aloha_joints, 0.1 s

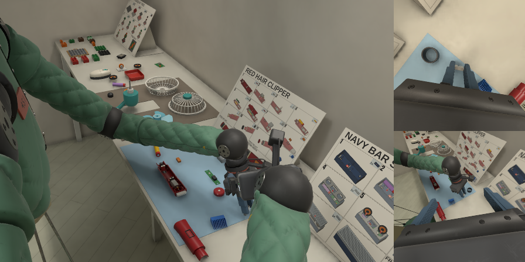R joints 9 70 -15 136 -90 44 -33, 577 -247 300, 38 76 -52, 92 -35 15, 110. L joints 36 19 -58 105 -139 86 3, 677 -98 32, 17 -30 -94, -87 -50 0, 21. Torso joints 758. Camera 189 -717 785, 38 75 -54, 90 -43 3
[0.635, 0.337, -1.012, 1.832, -2.430, 1.502, 0.057, 0.19, 0.155, 1.221, -0.268, 2.367, -1.562, 0.766, -0.568, 1.00, 0.758]

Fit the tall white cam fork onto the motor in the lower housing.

[0.646, 0.340, -1.005, 1.850, -2.416, 1.519, 0.061, 0.15, 0.155, 1.221, -0.269, 2.367, -1.562, 0.766, -0.568, 1.00, 0.758]
